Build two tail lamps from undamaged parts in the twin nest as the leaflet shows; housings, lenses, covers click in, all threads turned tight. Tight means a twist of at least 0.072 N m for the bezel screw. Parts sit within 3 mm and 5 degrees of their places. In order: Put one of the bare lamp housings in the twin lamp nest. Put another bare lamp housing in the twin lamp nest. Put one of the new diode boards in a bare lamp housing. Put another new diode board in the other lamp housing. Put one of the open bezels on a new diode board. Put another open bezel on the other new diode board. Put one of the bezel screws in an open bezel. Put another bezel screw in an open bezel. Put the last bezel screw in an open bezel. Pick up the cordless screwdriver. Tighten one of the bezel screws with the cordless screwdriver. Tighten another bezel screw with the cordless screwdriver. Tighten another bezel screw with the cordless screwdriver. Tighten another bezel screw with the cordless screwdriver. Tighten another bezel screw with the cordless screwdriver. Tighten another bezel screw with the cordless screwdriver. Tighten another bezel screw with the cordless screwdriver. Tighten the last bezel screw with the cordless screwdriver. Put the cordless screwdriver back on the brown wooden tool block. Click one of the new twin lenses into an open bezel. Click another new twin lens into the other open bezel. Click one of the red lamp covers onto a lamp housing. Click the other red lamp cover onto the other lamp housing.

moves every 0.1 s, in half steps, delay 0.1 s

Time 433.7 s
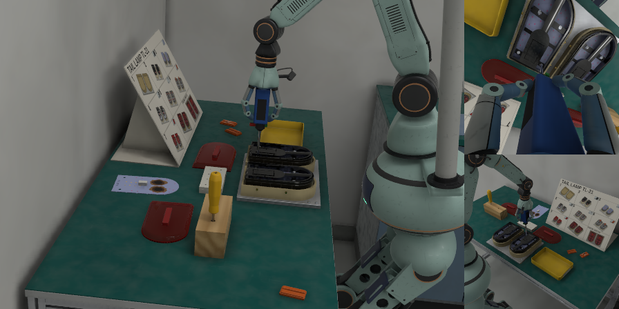C524 R531674711499600496489496401037t500477643i527512645m476513645e594554694

hold
hold
R500518500
hold
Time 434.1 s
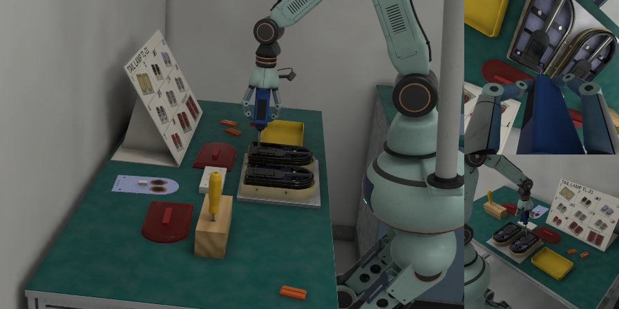C524 R531674711499600496489496401037t500477643i527513645m476513645e594554694

hold
hold
R501518498
hold
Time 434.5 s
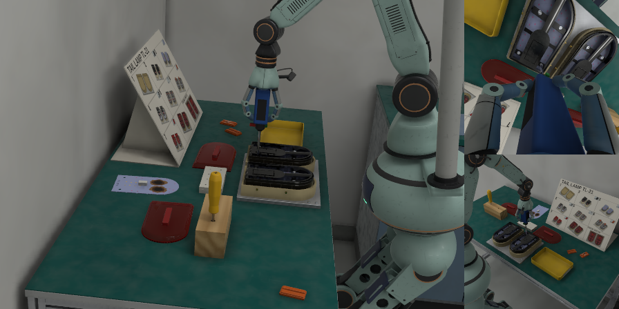C524 R531675711499600496489496401037t500477643i527513645m476513645e594555694

hold
hold
R500518500
hold
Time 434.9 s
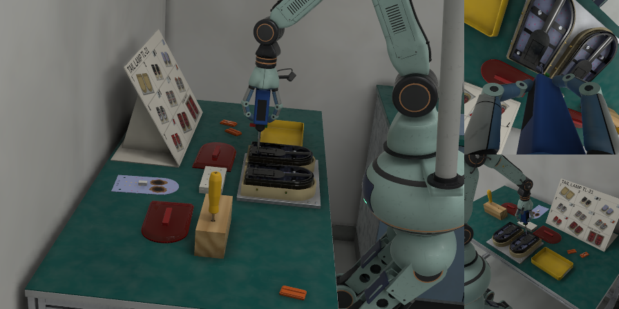C524 R531675711499600496489496401037t500477643i527513645m476513645e593555694

hold
hold
R501518498
hold
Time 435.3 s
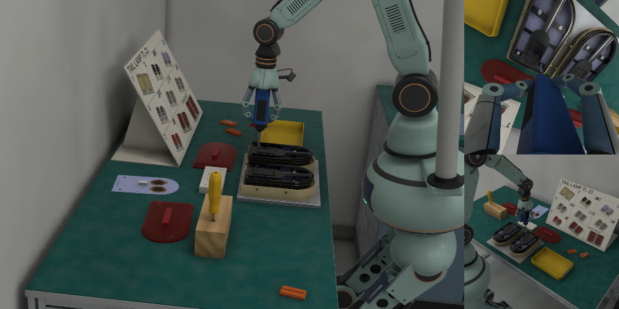C524 R531675711499600496489496401037t500477643i527513645m476513645e593555694

hold
R500518500
hold
hold
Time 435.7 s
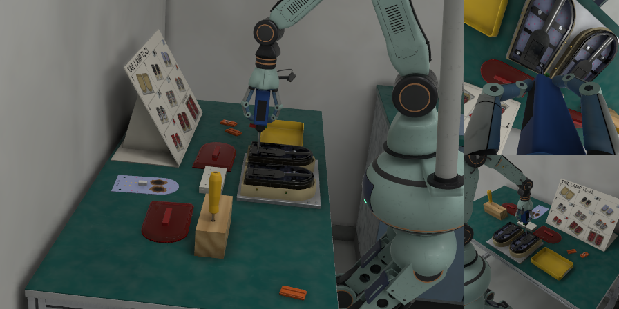C524 R531675711499600496489496401037t500477643i527513645m476513645e593555694

hold
hold
R501512498
R501506498
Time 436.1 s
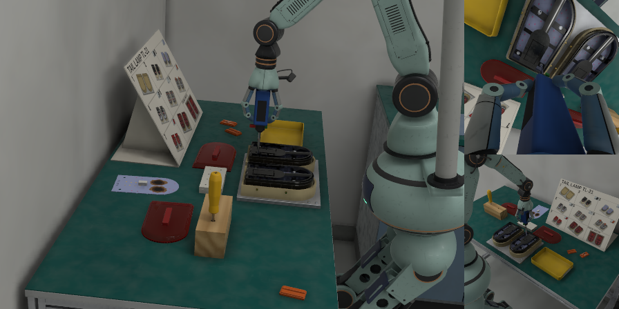C524 R531675711499600496489496401037t500477643i528512645m477513645e593555694

R501502498
R500500500
Ri455483471m534475472
R503500499
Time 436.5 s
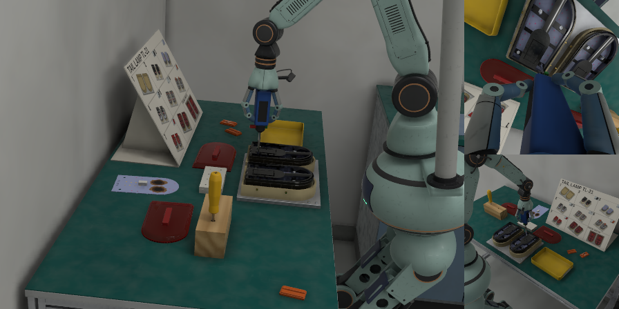C524 R530675711499600496490496401037t500478643i530509645m480516645e593555694

Ri454485471m533473472
hold
R503500499500502500500
R502500501500486500500i453486470m533473472
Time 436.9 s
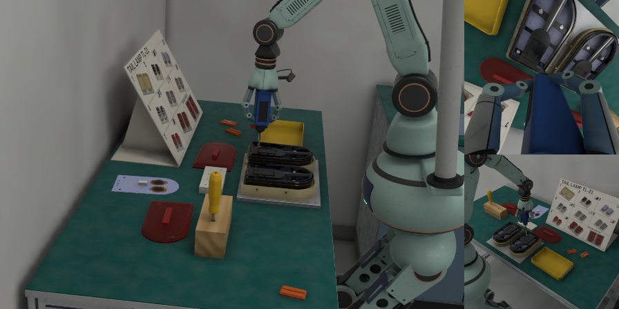C524 R531675711499600496491496400037t500477643i530510645m479515645e593555694

R500500500500472500500
R500500500500468500500
R498500499500470500500i457482471m536477472
R498500499500482500500i459479471m539479471
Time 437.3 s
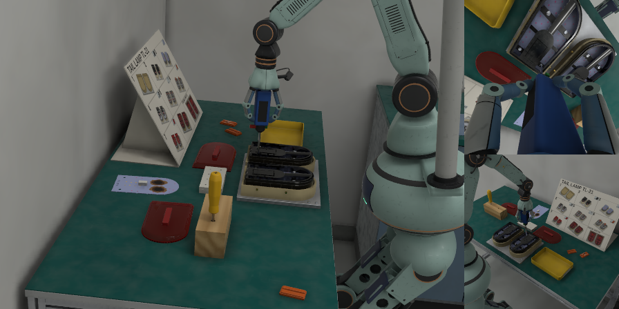C524 R531675711500600496511496401037t500477643i525515645m474510645e593555694

R500498500500492500500i462478472m541481470
hold
R500498500500498500500i463476472m542483470
R500496500500498500500
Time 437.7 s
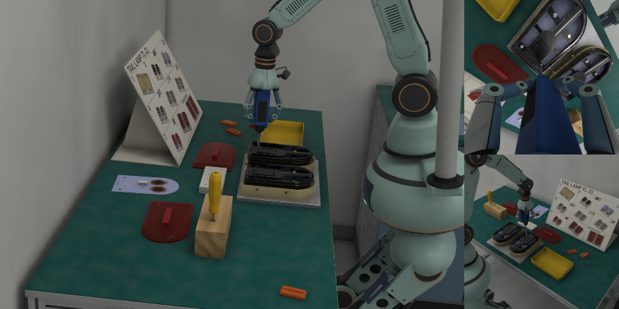C524 R531675711500600496518496402037t500477643i524515645m473510645e593555694

R500496500500498500500
hold
Ri463476472m542483470
hold
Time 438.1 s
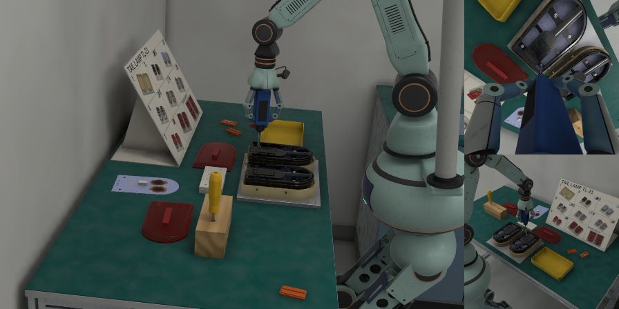C524 R531675711501600496519496402037t500477643i525514645m474511645e593555694

hold
R500500500500506500500
R500500500500512500500
R500500500500514500500
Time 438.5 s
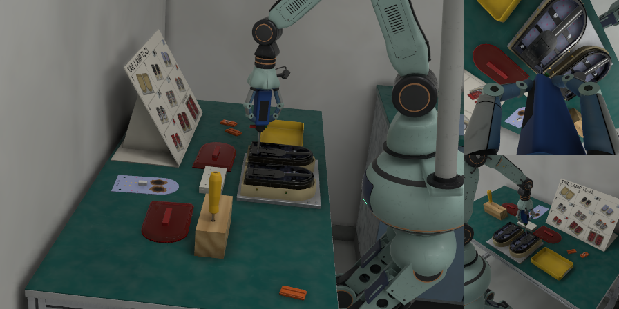C524 R531675711500600496516496401037t500477643i527512645m476513645e593555694

R500500500500512500500
R500498500499508502500
hold
hold
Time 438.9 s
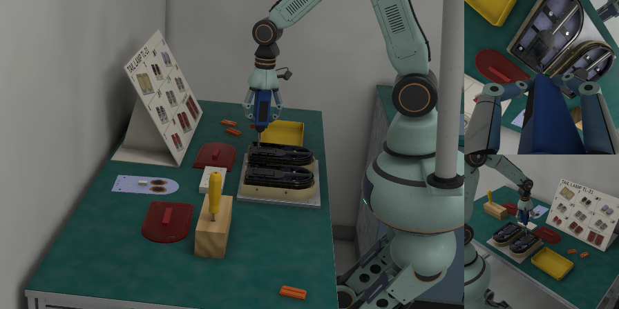C524 R531675711500600496509496400037t500477643i528511645m477513645e593555694

R500496500
Ri459479471m539481472
hold
hold
R500488500
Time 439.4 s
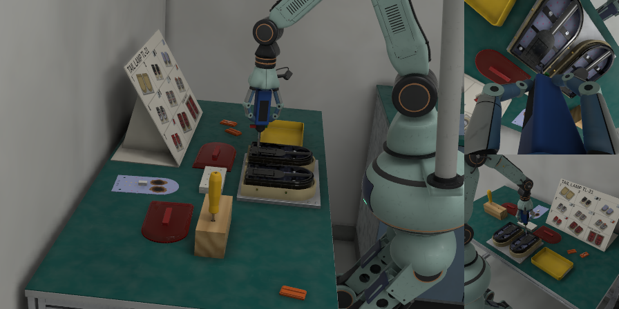C524 R531675711500600496509496400037t500477643i528511645m477513645e593555694

R501476503
R502464518500506500500
R505460537500510500500
R507470555500516500500
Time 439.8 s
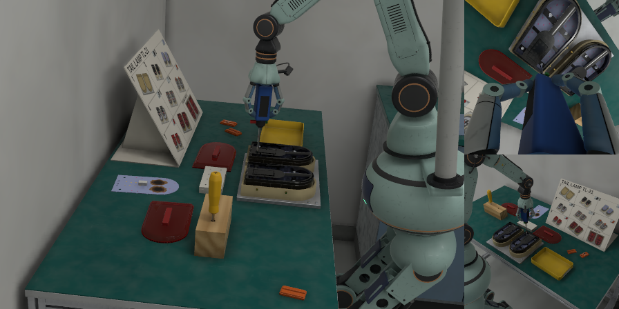C524 R531669714499600496506496400037t500477643i528511645m477514645e597553694

R508484568500520500500i458480471m538480472
R508500565501520498500
R505512554501516498500
R504516531
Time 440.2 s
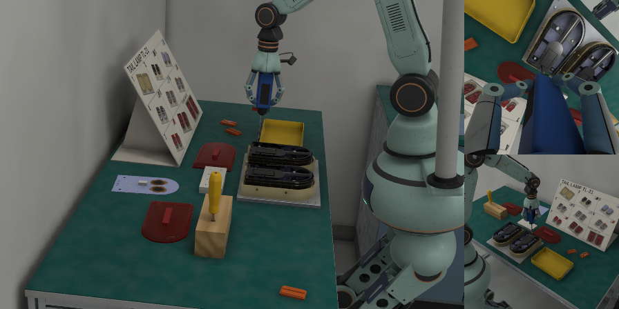C524 R533667727499600496492496400037t500477643i528511645m477513645e596554698

R502514511500504500500
R502508501
R500504500
hold
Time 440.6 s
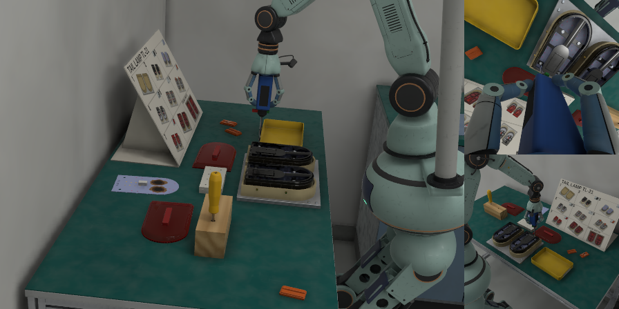C524 R533670730499600496489496401037t500477643i528511645m477513645e594555699

hold
hold
R500502500
R500508500501500498500
R499512502499500497500
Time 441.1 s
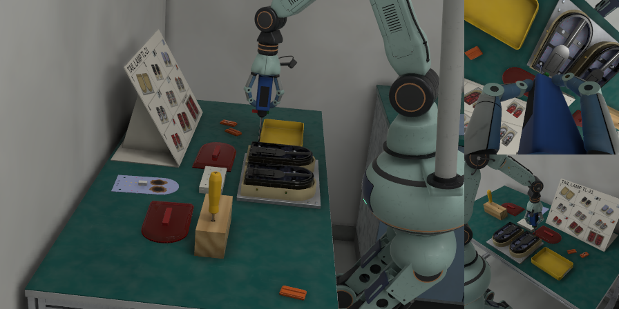C524 R533671730499600496489496401037t500477643i528511645m477513645e594555699

R499510502
R500508500
R501508498i458481470m538480472
R500512500
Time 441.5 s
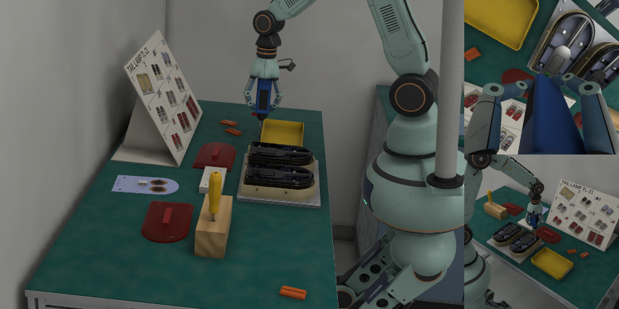C524 R533674730500600496489496401037t500477643i528511645m477513645e592556700

R500518500
R500516500
Ri458480471m538479472
R500516500
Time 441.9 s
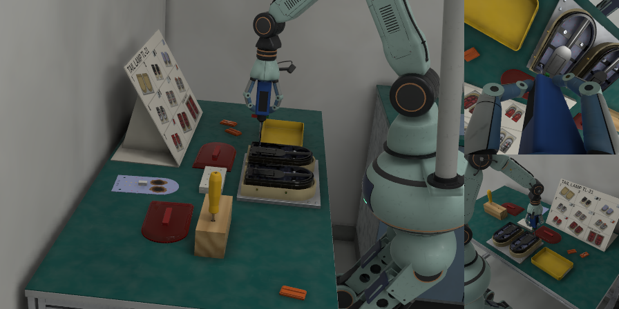C524 R533675730500600496489496401037t500478643i528512645m477513645e591557700

hold
hold
hold
R500516500
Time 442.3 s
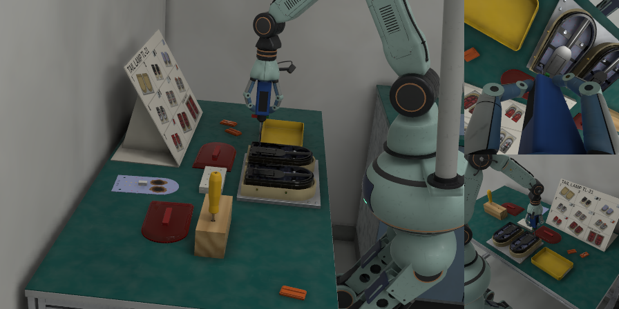C524 R533675730500600496489496401037t500478643i528512645m477513645e591557700

hold
hold
hold
R500516500
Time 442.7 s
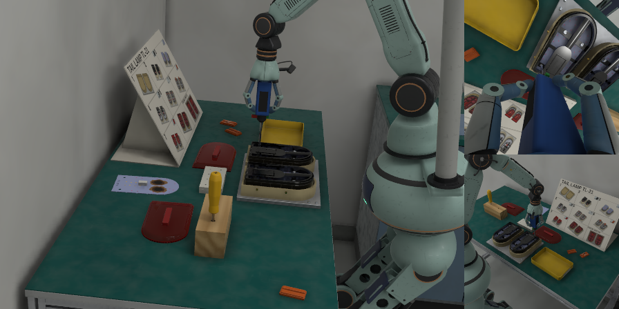C524 R533675730500600496489496401037t500478643i528512645m477513645e591557700

hold
R501516498
hold
hold
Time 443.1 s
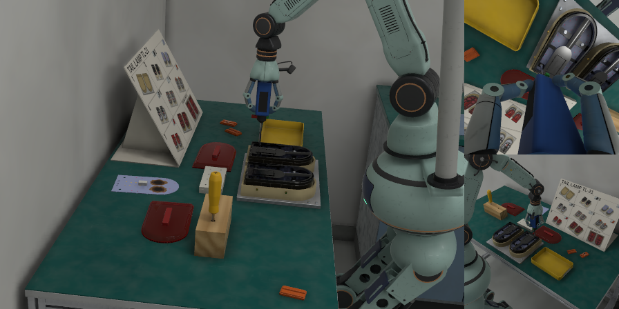C524 R533675730500600496489496401037t500478643i528512645m477513645e591557700

R500516500
hold
R500516500
hold
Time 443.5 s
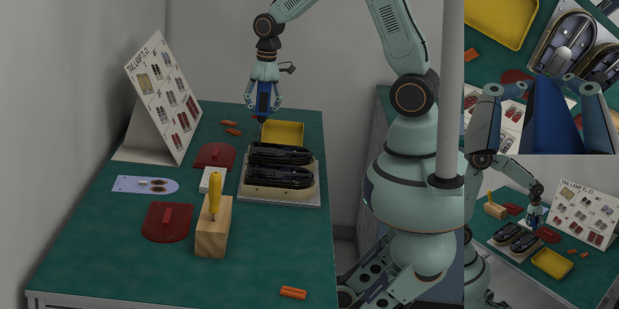C524 R533675730500600496489496401037t500478643i528512645m477513645e591557701

hold
hold
R501516498
hold
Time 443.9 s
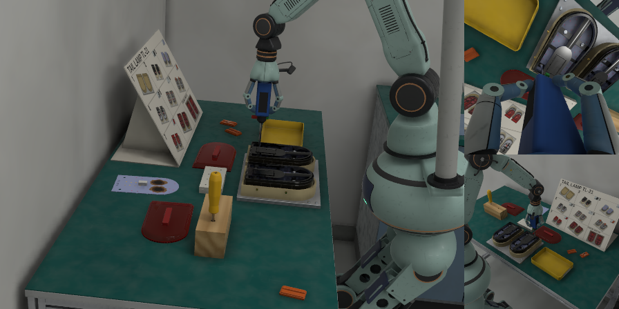C524 R533676730500600496489496401037t500478643i528512645m477513645e591557701

hold
R500510500
R500506500
R500502500
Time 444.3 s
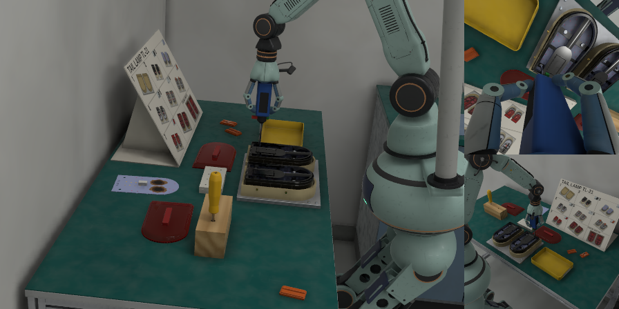C524 R533676730500600496489496401037t500478643i529510645m478515645e591557700

R500500500m535476472
hold
R503500499
Ri455485471m533474472
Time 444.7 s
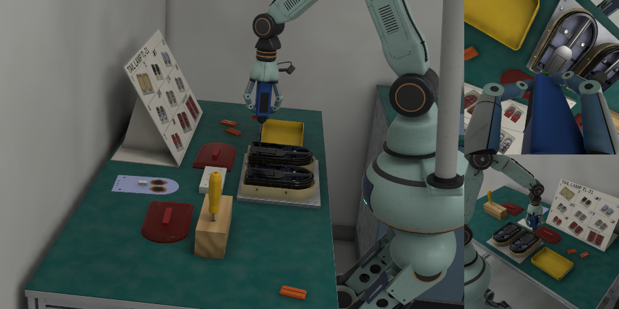C524 R532675730500600495490495401037t500478643i530508645m480517645e591557700

hold
R503500499502500497500i454487471m532473472
R503500499502486497500
R501500498501470498500
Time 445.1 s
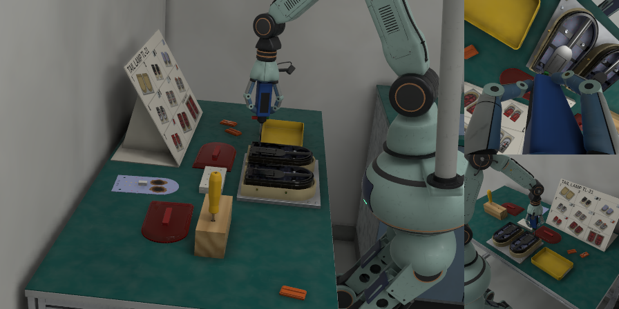C524 R532675730500600496494496400037t500478643i530509645m480516645e591557700

R500500500501464498500
R500500500501468498500
R498498499500480500500
R500498500500492500500i460479472m539479472
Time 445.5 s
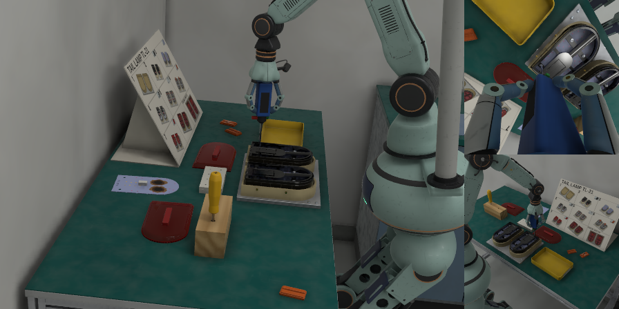C524 R533675730502600497519496402037t500478643i525514645m474511645e591557700

R500498500500496500500m541481471
R500496500
R500496500500498500500i462477472m541482471
hold
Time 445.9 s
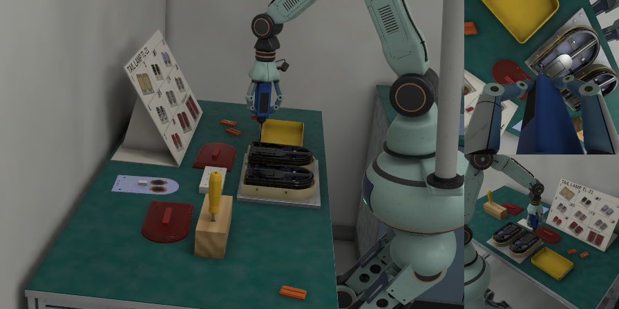C524 R532675730502600497522496402037t500478643i525514645m474511645e591557700

hold
R500500500498506499500
R500500500498512499500i462477472m541482471
R502500501500514500500
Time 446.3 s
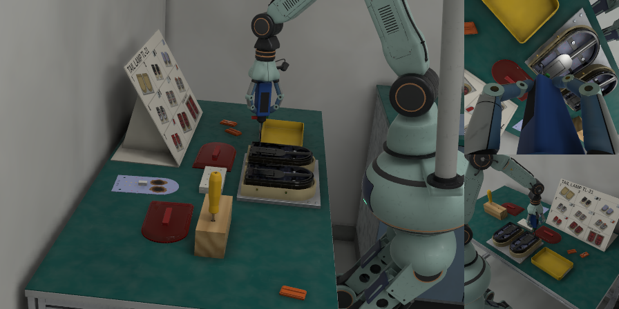C524 R532675730502600496520496402037t500478643i526513645m475511645e590557700

R503498499500514500500
R501498498500510500500
R500498500
hold
